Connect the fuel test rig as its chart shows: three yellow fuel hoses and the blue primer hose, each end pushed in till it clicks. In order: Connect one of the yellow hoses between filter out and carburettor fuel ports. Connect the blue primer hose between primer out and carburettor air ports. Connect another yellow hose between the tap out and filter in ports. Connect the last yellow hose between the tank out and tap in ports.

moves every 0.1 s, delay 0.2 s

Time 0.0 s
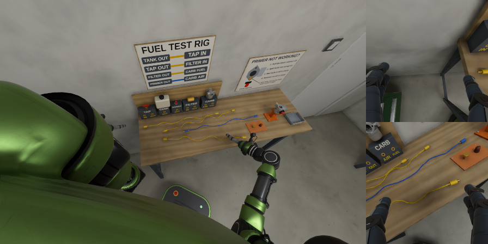C559 R589696338504569573597516480126t500425646i512574647m488574647e557657221 L383695359485578560599512509126t500575645i512426647m488426647e444656274 E525559

R500499499 L500499499
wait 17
R500500498500501500500t500501500i500499500m500499500 L504499499t500499500i500501500m500501500
R500501497498506497500t500509500i500491500m500491500 L521500503502498502500t500491500i500509500m500509500
R500501496497513493500t500512500i500488500m500488500 L541501508503497504500t500488500i500512500m500512500
R500501495495518490500t500511499i500489499m500489499 L557501512504495506500t500489500i500511500m500511500
R499500494495520489500t500510499i500490499m500490499 L564500513504495507500t500489500i500511500m500511500
R499500494495521489500t500511500i500489500m500489500 L566500513505495507500t500489500i500511500m500511500
R499500494495521489500t500512500i500488500m500488500 L567501514505495507500t500489500i500511500m500511500
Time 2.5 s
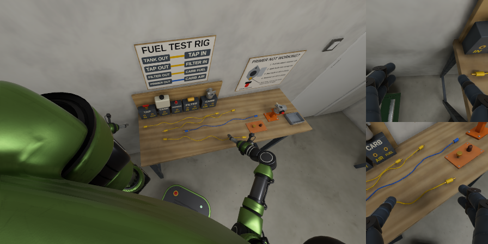C559 R589697337515570569595510469108t500437646i512562647m488562647e556657218 L392696361481577561598515512109t500564646i512438647m488438647e451657269 E525559

R499500494495521489500t500512500i500488499m500488499 L567501514505495507500t500489500i500511500m500511500
R499500495495520489500t500512495i500488494m500488494 L566501514505495507500t500489497i500511496m500511496
R499500495495520489500t500512490i500487489m500487489 L566501514505495507500t500489492i500511491m500511491
R499500495495521489500t500513485i500487486m500487486 L566501514505495507500t500488486i500513485m500513485
R498500495495521489500t500512489i500489490m500489490 L567502514505495507500t500488487i500512488m500512488
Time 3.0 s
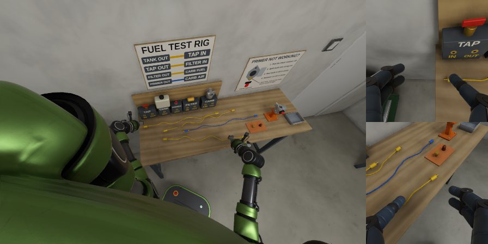C559 R589697335544571555582493444072t500454644i512544645m488544645e554657212 L418697368468571563595524521075t500547645i512455646m488455646e462656255 E525559

R499500496495521489500t500511493i500490494m500490494 L567501515505495507500t500489491i500511492m500511492
R499500496495521489500t500510498i500491498m500491498 L567501515506495506500t500489496i500510497m500510497
R500500496495521489500t500506499i500494499m500494499 L567501515506495506500t500491498i500506499m500506499
R500501496494521488500t500505500i500495500m500495500 L567502515505496506500t500495500i500505500m500505500
R500500496494521488500t500501500i500499500m500499500 L567501515505496506500t500495500i500505500m500505500
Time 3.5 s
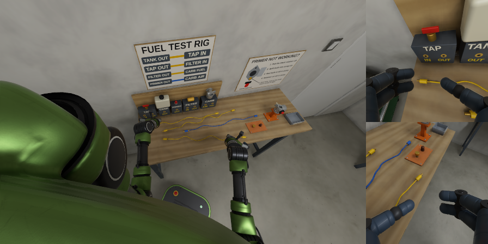C559 R590698333567566534561477424035t500473630i512525631m488525631e556657215 L443697374456564563590532530038t500528630i512474631m488474631e457655247 E525559

R500501496494521488500t500507497i500496499m500496499 L567501515505495506500t500498499i500502499m500502499
R500500496495520489500t500503500i500497500m500497500 L564501514505495506500t500490495i500507497m500507497
R499500497497515492500t500506497i500495498m500495498 L547500510t500497498i500502499m500502499
R499499497t500499502i500499501m500499501 L527499505t500493496i500506498m500506498
Rt500499501 Lt500503503i500499502m500499502
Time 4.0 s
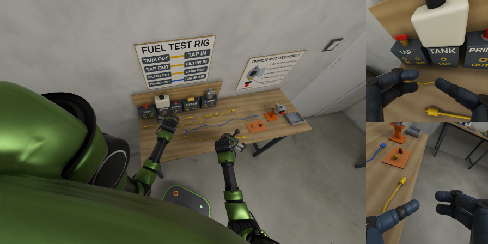C559 R590698331583556508533463413022t500481628i512520630m488520630e556657225 L469698381446555564584538538022t500520628i512480629m488480629e453657258 E525559

Ri500501501m500501501 Lt500504503
R500499498
L500499499500500500500
hold
hold
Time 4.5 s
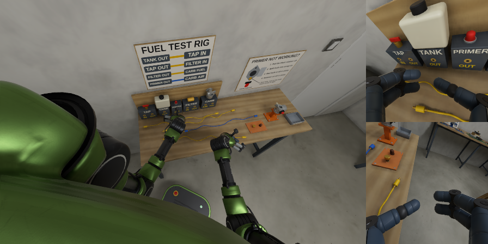C559 R590698331585553501525461411021t500480629i512519631m488519631e556657229 L476698382444553564583539540021t500520629i512482630m488482630e454657262 E525559

E498500
E481498
E453495
E425492
E412491
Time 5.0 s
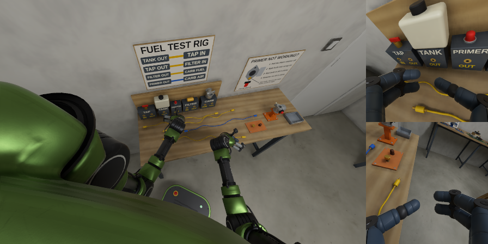C559 R588698332585553502527461412021t500480629i512519631m488519631e555657229 L474698382443553563582539541022t500520629i512482630m488482630e454657261 E524558

E421492
E448495
hold
hold
hold
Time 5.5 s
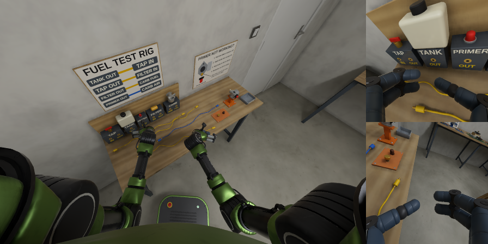C557 R545699357578553533557461428021t500480629i512519631m488519631e553657249 L420699360424553537561539569022t500520629i512482630m488482630e446658241 E502556

hold
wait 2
B500499501
B502495508
B506488520
B510480534
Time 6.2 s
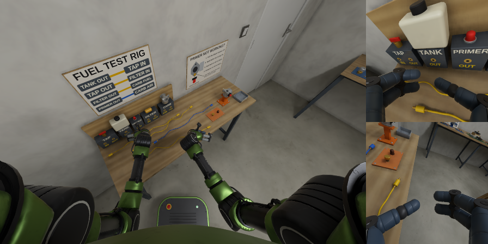C557 R541699358577553536560461430021t500480629i512519631m488519631e552657251 L416699357423553535559539571022t500520629i512482630m488482630e446658239 E500556

B514472546
B517465557
B520460566
B522457573
B524454577
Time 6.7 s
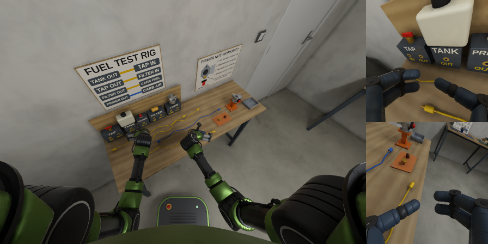C557 R542699358577552536560461430021t500480629i512519631m488519631e553657251 L416699358423553535559539571022t500520629i512482630m488482630e447658240 E500556

L499500499 B524453579
B524454578
B523457573
B521461567
B517466559
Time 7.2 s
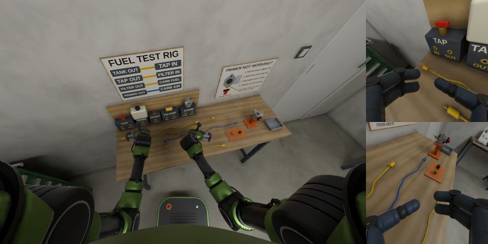C557 R541699358577553536560461430021t500480629i512519631m488519631e551657251 L416699358423553535559539571022t500520629i512481630m488481630e445658240 E500556

B514471548
B510478535
B506487522
hold
hold
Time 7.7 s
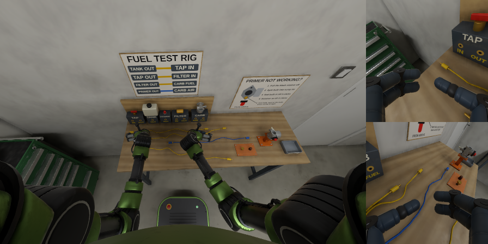C557 R541699358577553536560461430021t500480629i512519631m488519631e551657250 L415699357422553535559539571022t500520629i512481630m488481630e445658238 E500556

hold
hold
hold
hold
hold
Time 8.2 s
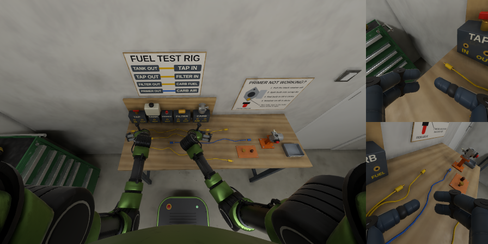C557 R541699358577552536560461430021t500480629i512519631m488519631e553657251 L416699357423553535559539571022t500520629i512481630m488481630e447658239 E500556

hold
hold
hold
R500499499 L500499499
hold
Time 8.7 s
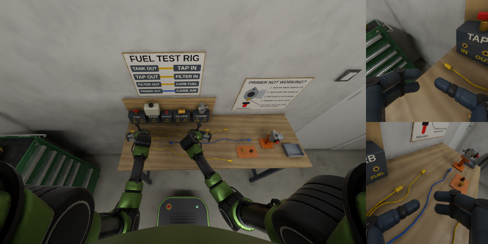C557 R541699358577553536560461430021t500480629i512519631m488519631e552657251 L416699357423553535559539571022t500520629i512481631m488481630e446658239 E500556

Re500504501 Le500504501
Re500508500 Le500508501
Re500511500 Le500511500
R500498499e500513500 L500498499e500513500
Re500515500 Le500515501
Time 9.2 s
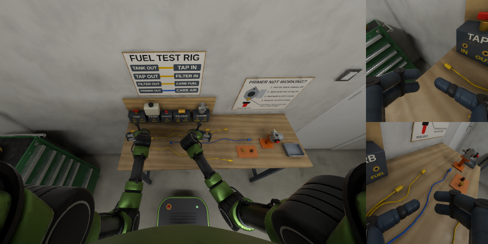C557 R541698358577553536560461430021t500480629i512519631m488519631e552657251 L416697357423553535559539571022t500520629i512481630m488481630e446657239 E500556

Re500518501 Le500518501
Re499520501 Le500520501
Re499522502 Le500523502
Re499524502 Le500524502
Re499526503 Le500526503
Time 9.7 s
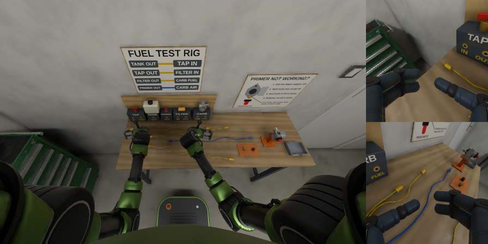C557 R541691358577553536560461430021t500480629i512519631m488519631e552657251 L416691357423553535559539571022t500520629i512481630m488481630e446657239 E500556

Re498527503 Le500527504
Re498527504 Le500528505
Re497527505 Le500528506
Re497527505 Le500528506
Re497527506 Le500528507
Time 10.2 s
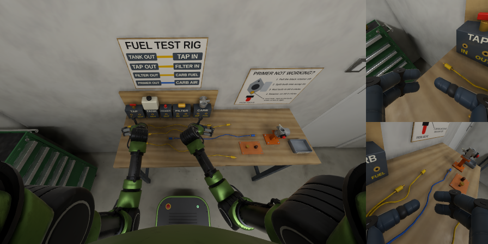C557 R541681358577553536560461430021t500480629i512519631m488519631e552656252 L416680357423553535559539571022t500520629i512481631m488481631e446657240 E500556

Re496527506 Le500528508
Re496527507 Le500528509
Re496527508 Le500528510
Re495527508 Le500528511
Re495527509 Le500528511
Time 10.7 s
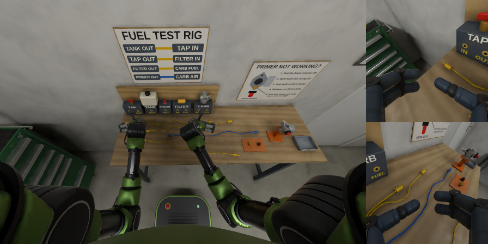C557 R541670358577553536560461430021t500480629i512519631m488519631e550656253 L416669357423553535559539571022t500520629i512481631m488481631e446657242 E500556

Re495527510 Le500528512
Re494527510 Le501528513
Re494526511 Le501528514
Re494526511 Le501527514
Re493525512 Le501527515
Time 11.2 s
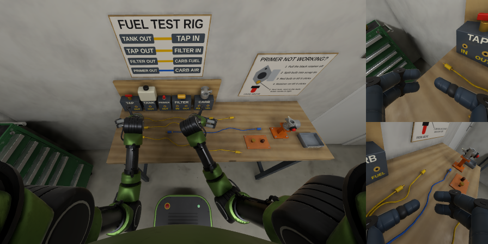C557 R541658358577553536560461430021t500480629i512519631m488519631e549655257 L416658357423553535559539571022t500520629i512481630m488481630e446657246 E500556

Re494523511 L500500499e501524514
Re494519510 Le501520513
R500500499e495515508 Le500516511
Re496512507 Le500513509
hold
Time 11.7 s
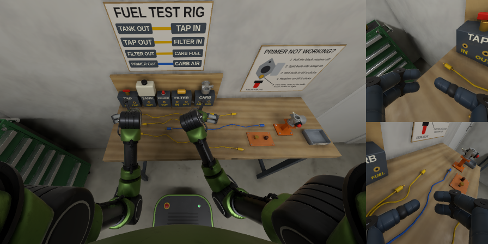C557 R541648358577553536560461430021t500480629i512519631m488519631e546655261 L416648357423553535559539571022t500520629i512481631m488481631e446657252 E500556

Re498507504 L501500499e500507505
R501500499 Le500505504
hold
hold
hold
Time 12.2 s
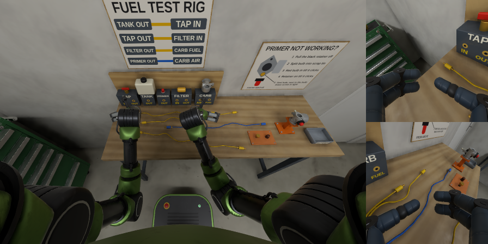C557 R541645358577553536560461430021t500480629i512519631m488519631e545655262 L416645357423553535559539571022t500520629i512481631m488481631e446657254 E500556

hold
R499500511500506500500 L500500508500493500500
R497500523500513500500 L499500518500486500500
R496500533500518500500 L499500527500481500500
R495501537500520500500 L499501532500479500500
R495504536500520500500 L499503531500478500500
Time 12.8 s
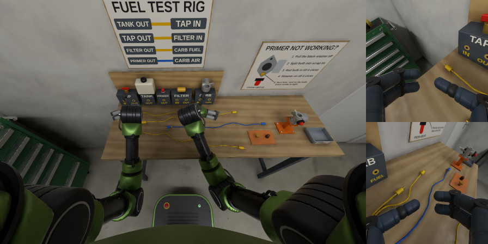C557 R540645362580553530554461426021t500480629i512519631m488519631e543654267 L415644361420553528553539576022t500520629i512481631m488481631e447657259 E500556

R496509534501519500500 L500506529500479500500
R496519530501516501500 L500515526501481500500
R497529527501513501500 L500526524501484500500
R498538523500510501500 L499537522501487500500
R499542519500508500500 L499543519500489500500
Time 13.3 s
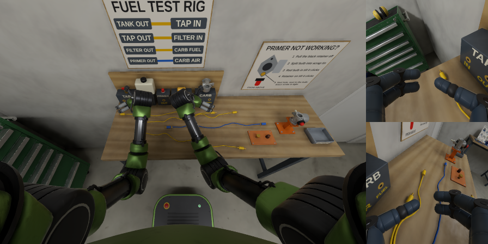C557 R539649375585553509533461414021t500480629i512519631m488519631e535646283 L415648372415553504529539587022t500520629i512481631m488481631e449651276 E500556

R500539514500506500500 L498541515500492500500
R502531510 L497535510500495500500
R502520505 L498522505
hold
L500504499
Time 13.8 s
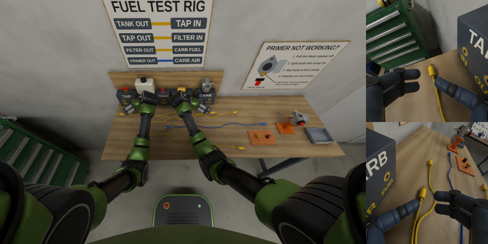C557 R538663382585552500524460411021t500480629i512519631m488519631e533642289 L414663378415553493517540590022t500520629i512481631m488481631e450649282 E500556

L500501499
hold
hold
hold
hold
L501498499
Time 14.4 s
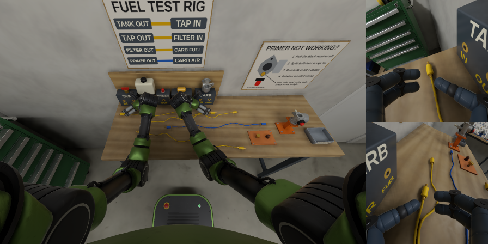C557 R539665382585553500524461411021t500480629i512519631m488519631e533642290 L413665379415553493517539590022t500520629i512481631m488481631e450649283 E500556

R501498499 L501498498
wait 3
R506505499500499500500 L495504500500498500500
R511510500500498500500 L489509501
R514514500 L486512501501497501500
R514514501501498500500 L486513500
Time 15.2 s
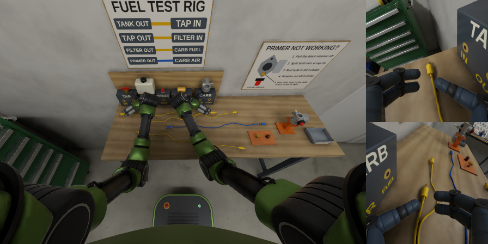C557 R539665382585553500525461411021t500480629i512519631m488519631e533642290 L413665378415553493517539590022t500520629i512481631m488481631e450649283 E500556

R512513500 L489512500
R510512500 L491512499500499500500
R508510500 L493511499
R506509499 L495509499
R504506499 L497506499
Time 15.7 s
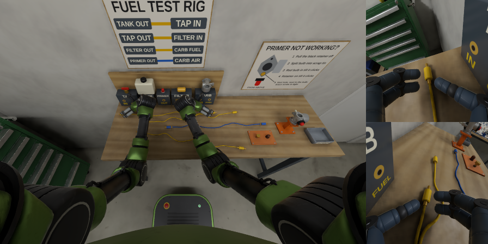C557 R544671383585553502526461412021t500480629i512519631m488519631e536644287 L408670379415552491514539591022t500520629i512481631m488481631e448649283 E500556

hold
hold
Rt500499501
hold
Rt500498501 Lt500501501
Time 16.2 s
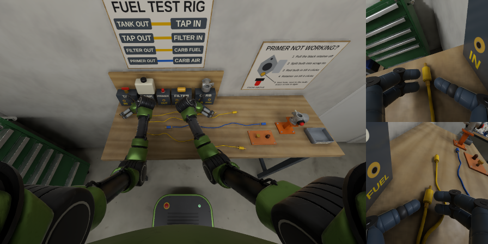C557 R545673383585553503527462412021t500481629i512519631m488519631e537645287 L407673379415553490514539591021t500520629i512481631m488481631e448649283 E500556

Rt500503501i500496500m500496500 Lt500497501i500504500m500504500
R501502498499500500500t500504501i500495500m500495500 L499501499t500496501i500505500m500505500
Rt500504501i500495500m500495500 L499502499t500496501i500505500m500505500
R501502498t500504501i500495500m500495500 Lt500496500i500505500m500505500
Rt500504500i500495500m500495500 Lt500496500i500505500m500505500
Rt500505500i500495500m500495500 Lt500496501i500505500m500505500
Rt500505500i500495500m500495500 Lt500496501i500505500m500505500
Rt500505500i500495500m500495500 Lt500495500i500505500m500505500
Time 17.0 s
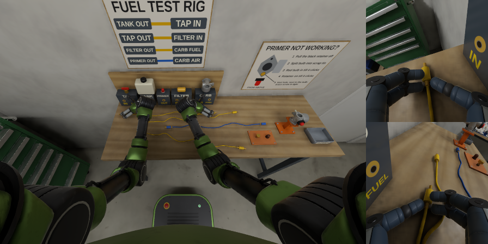C557 R545673383585553503527461412007t500488629i512512631m488512631e537645287 L406673379415553490514539591008t500513629i512488631m488488631e448649283 E500556

Rt500505500i500495500m500495500 Lt500495500i500505500m500505500
Rt500500501m500494500 Lt500498500i500501500m500503500
Rt500503498i500498499m500496498 Lt500496497i500502498m500505497
R501501500t500508494i500495496m500492495 L500500500t500490493i500507496m500510495
R501500500t500513491i500491494m500488493 L500499500t500487490i500510494m500513493
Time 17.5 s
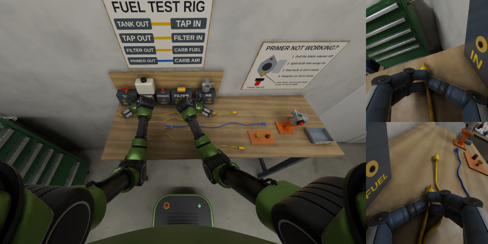C557 R545673383585553502527461412000t500493630i512505631m488510632e537645288 L406673379415552490514539591000t500508630i512495631m488491632e448649283 E500556

R500495500t500512492m500487493 L501494500
R499487499t500511492 L501487500
R497474499t500509493i500495497m500488493 L503473499t500491494i500504497m500512493
R495465498t500506496i500498499m500491495 L505464498t500494497i500502499m500509495
R496469498t500504498i500499500m500492496 L505469498t500496498i500501500m500508496
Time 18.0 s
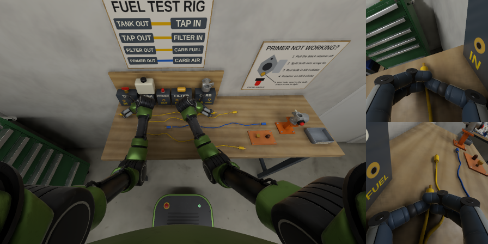C557 R545672383585553502527461412000t500496628i512501628m488510632e537644287 L407672379415552490514539591000t500505628i512499628m488490632e448649283 E500556

L504481499i500501500
R499492499500500500500
R500497500
hold
hold
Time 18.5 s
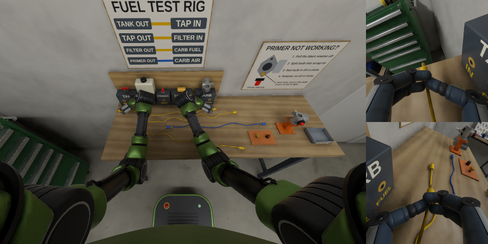C557 R544663383585553502527461412000t500495628i512502629m488510632e536643288 L408662379415553490514539591000t500505628i512498629m488491632e448648285 E500556

R500499498501494501500 L510490498501508499500
R500499498501488502500 L519482497501515498500
R500499497501482502500 L527475496502522498500
R501498496501480502500t500506497 L530473495502524497500
R501498497502480502500 L533474496502525497500
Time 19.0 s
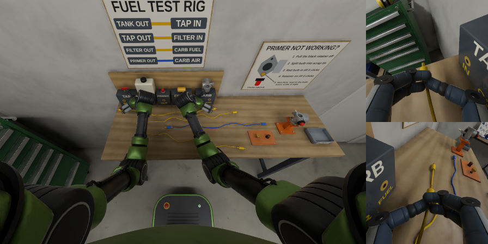C557 R544662383584553507531462413000t500495628i512502629m488510632e537645286 L410660379415553496520538590000t500505628i512498629m488491632e449649282 E500556

R501499497502480503500 L535477496502525497500t500494496i500503498m500509495
R500499498502480503500 L537483497502525497500t500495497i500502499m500508496
R500499498501480503500 L540487497502525497500
R501499497501480503500 L544492496502525497500
R501499497501480503500 L546495496502525497500t500494496i500503498m500509495
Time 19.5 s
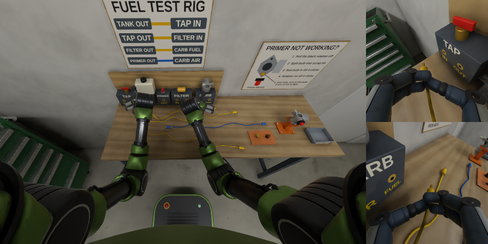C557 R543662383577556530555465424000t500495629i512503630m488510632e542650277 L423651379421556525550535579000t500505628i512498629m488491632e450652274 E500556

R501499497502480503500 L547498496502525497500t500495497i500502499
R501498498502480503500 L548499496502525497500t500494496i500503498
R501499498502480502500 L548499497502525497500t500495497i500502499
R501499498502480502500 L548500497502525497500
R501499498502480502500 L548500497502525497500
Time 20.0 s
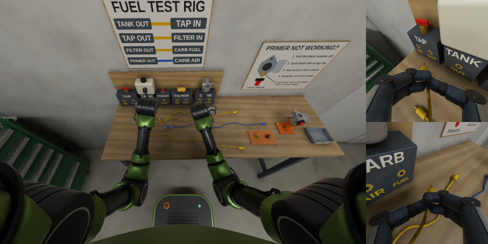C557 R543662383564558550575468442000t500495629i512503630m488510632e547654268 L441649379437558551575531558000t500505628i512498629m488491632e450655266 E500556

R501499498501480503500 L548500497502525497500t500494496i500503498
R501498498501480503500 L548499497502525496500t500495497i500502499
R501498498501480503500 L547499497502525496500
R501499498502480503500 L547499497502526496500t500493496i500503498
R501499498502480503500 L547499497502526497500t500492495i500504497m500510494
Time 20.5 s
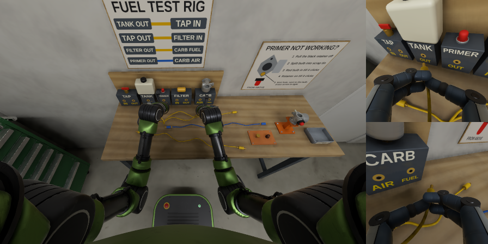C557 R543662383546559567589472464000t500495629i512503630m488510632e552656261 L461649379460558571592526530000t500505628i512498629m488491632e450656261 E500556

R501499498502480503500 L547499498502526497500t500495497i500502499m500508496
R501499498501480503500 L548500498502525497500i500502499m500508495
R501499498501480503500 L549503498501524497500
R501498499501480503500 L551507498501521497500t500493496i500503498m500509495
R501499499502480503500 L552514500501515498500t500494496
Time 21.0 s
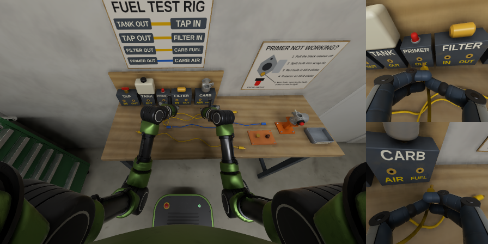C557 R543662383523559577596476489000t500495629i512503630m488510632e555657258 L480649378489558581598522497000t500505628i512498629m488491632e450656261 E500556

R501499499502480502500i500497498m500491495 L551519501t500495497i500502499
R501499499502480502500 L544523504
R501499500501482502500 L535525507
R501500501501487502500 L522523509500501499500t500493496i500503498
R500501502 L512519510t500494496
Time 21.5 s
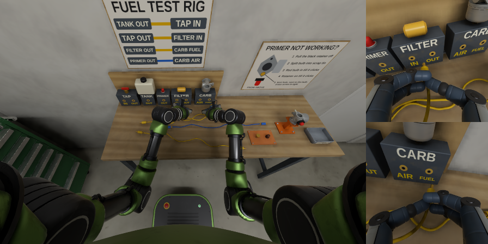C557 R542662383499558582597479515000t500495629i512503629m488510632e557656259 L501655379506557582596520479000t500505628i512498629m488491632e453655263 E500556

L504511507t500494497i500502499
hold
R499500499
hold
hold
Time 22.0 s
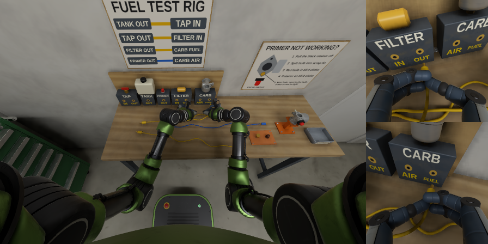C557 R542662383489557582595481526000t500495629i512503629m488510632e558656261 L506662382507557582596519478000t500505629i512498629m488491632e455655265 E500556

hold
hold
R499500499 L499500499
hold
L499500499
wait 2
R499497506500499500500 L499498506502499500500
R499496514501498500500 L499497513504498500500
R498495520501497500500 L499496519506497500500
R498495521502497500500 L499497520507497500500
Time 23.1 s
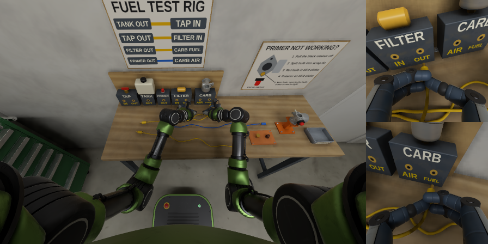C557 R542662384489557581595481526000t500495629i512503629m488510632e558656262 L506662383507557582596519478000t500505629i512498629m488491632e455655265 E500556

R499498517 L499498517
R499500512 L499500512
R500503508 L499502507
R500503506 L499503505
R499502506 L499502505
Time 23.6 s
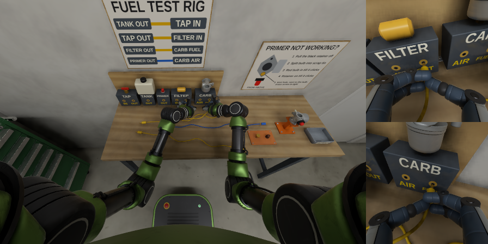C557 R542661391486556582594480529000t500495629i512503629m488510632e558654268 L506661390505551586596521483000t500505629i512498629m488491632e456654268 E500556

R499499506t500506496 L499499506
Rt500508494i500495497m500490494 Lt500494496i500503498
Rt500509494m500489494 Lt500492495i500504497m500510494
Rt500511492i500494496m500488493 Lt500491494i500505497m500512494
Rt500512491i500493495m500487492 Lt500490493i500506496m500513493
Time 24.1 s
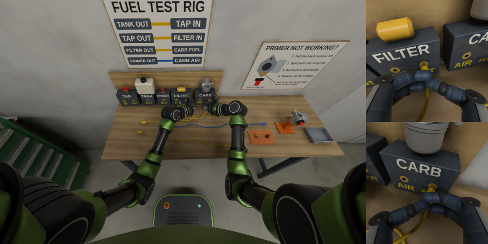C557 R541662394486556582594481529000t500495629i512502629m488510632e558654271 L506662393505550586596521483000t500505629i512498629m488491632e456653270 E500556

R500499503t500513490i500492495m500485492 Lt500488492i500507496m500514492
Lt500487491i500508495m500515491
L500499501
Rt500515488i500492494m500484490 L500499502t500485488i500508494m500517489
R500499504t500517486i500491493m500482489 L500500504t500484486i500509493m500518488
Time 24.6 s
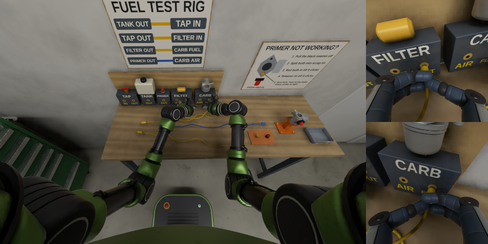C557 R542662394486556582594481529000t500495628i512500628m488510632e558654271 L505662393504551586596521483000t500505628i512500628m488490632e456653270 E500556

R499500507 L500500507t500483486i500510493m500519488
R499500510 L500500510
R499500512 L499500512t500484487i500509494
R500500514 L499501514
R500500516 L499501516
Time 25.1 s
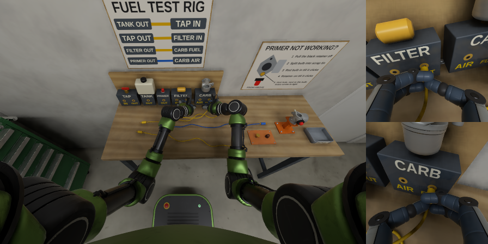C556 R542662395486556582594481529000t500495628i512499628m488510632e559653273 L506662394504551586596521483000t500504627i512501627m488490632e456653272 E500556

L500501516501499500500
L500500514
R500501508 L500500511
R500500504 L499500505
R500500500 L499499500
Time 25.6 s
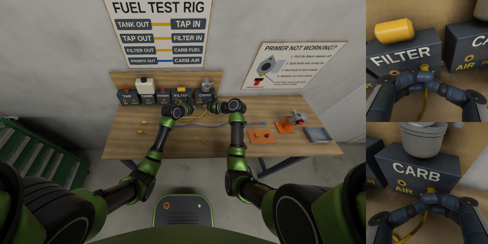C556 R541662398486556582594481529000t500496628i512499628m488511631e559653276 L506662397504550586596521484000t500504626i512501627m488490631e457653275 E500556

R500500497 L499499497
L499499497
hold
R499499498
hold
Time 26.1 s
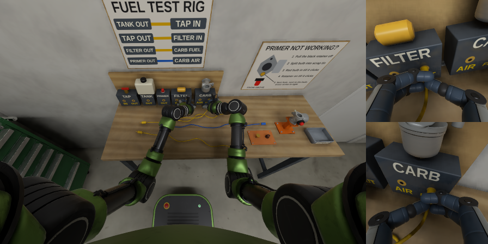C557 R542662395487555582594480529000t500496628i512499627m488510631e558653272 L506662394503550586597521484000t500505627i512502627m488490632e457653271 E500556

Rt500515488i500492495m500482490 Lt500486490i500506496m500516490
Rt500512491i500495497m500485492 Lt500490494i500503498m500514492
Rt500510493i500497498m500487493 Lt500492495i500502498m500512493
Rt500504496i500502499m500492495 Lt500497497i500497500m500507495
Rt500493500i500511502m500501498 Lt500507500i500488502m500498497
Rt500485501i500516502m500508499 Lt500514502i500484502m500491498
Rt500485502i500516502m500510499 Lt500514502i500484502m500489499
